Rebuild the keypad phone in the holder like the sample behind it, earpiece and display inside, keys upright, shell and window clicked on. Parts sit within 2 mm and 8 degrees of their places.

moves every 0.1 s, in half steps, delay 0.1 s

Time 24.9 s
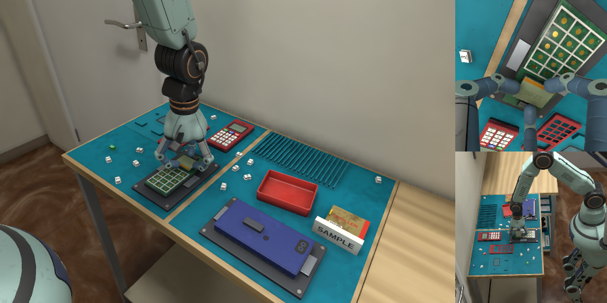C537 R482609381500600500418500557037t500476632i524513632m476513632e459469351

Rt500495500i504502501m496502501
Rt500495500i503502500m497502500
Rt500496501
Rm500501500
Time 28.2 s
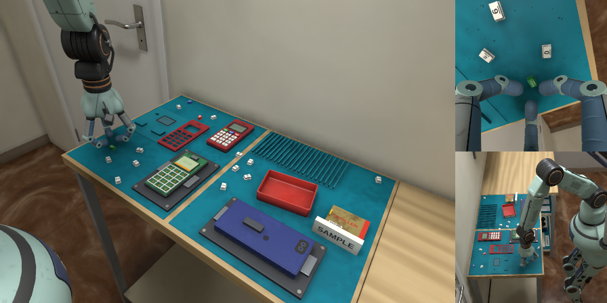C537 R431610402500600500400500503024t500480632i517510633m483510633e429470364

R502516500
R502518500
R502516498
R500512498
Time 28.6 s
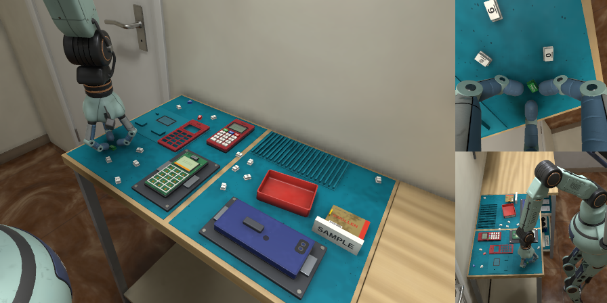C537 R431614402500600500400500503024t500480632i517510633m483510633e429472366

R500508498
hold
hold
Rt500505500i495497500m505497500
hold
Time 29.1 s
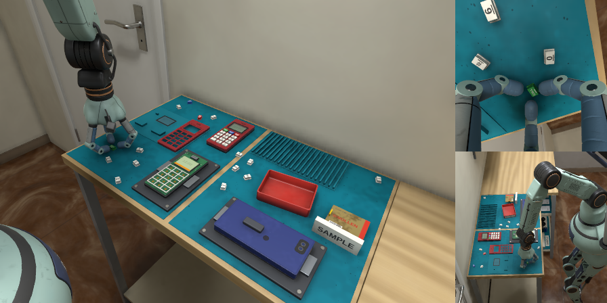C537 R431615402500600500400500503024t500480632i517510633m483510633e430473367

hold
Rt500504500i495497499m505497499
Rt500504500i495497499m505497499
Rt500504500i495497500
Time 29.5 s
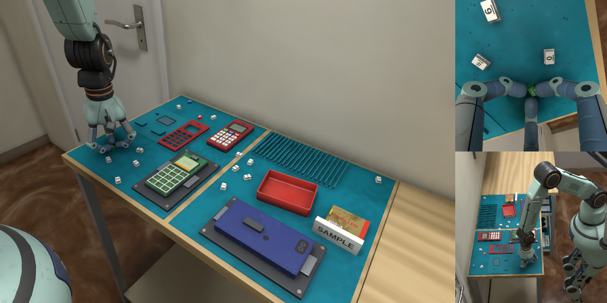C537 R431615402500600500400500503013t500485632i512507633m488507633e430473367

Rt500499500i499500500m501500500
Rt500502497i496498496m503498497
R500502500t500503497i495497495m505497496
R500492500t500505497i494496495m506496496
